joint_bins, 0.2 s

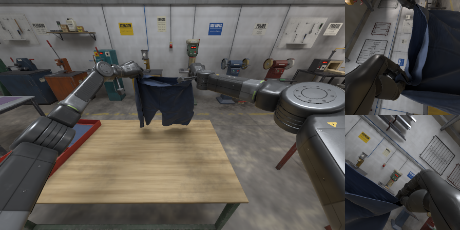R joints 110 18 -111 59 23 -35 90, 784 -119 1320, 78 0 -62, 62 5 78, 0, tips 11 50 122, 22 48 125, 2 54 128, -13 47 122, -28 49 109. L joints 89 24 -53 44 93 -37 -78, 783 194 1322, 86 -1 -50, -25 87 -43, 0, tips 12 -50 120, 22 -58 126, 2 -58 126, -12 -49 122, -28 -51 109. Torso joints 383. Base. Camera 84 0 1496, 84 -1 -54, -1 -100 0

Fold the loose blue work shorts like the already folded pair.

108 133 134 131 94 127 149 0 128 128 128 128 128 128 128 128 128 128 128 128 128 128 128 109 128 129 136 130 142 120 0 128 128 128 128 128 128 128 128 128 128 128 128 128 128 128 128 128 128 128
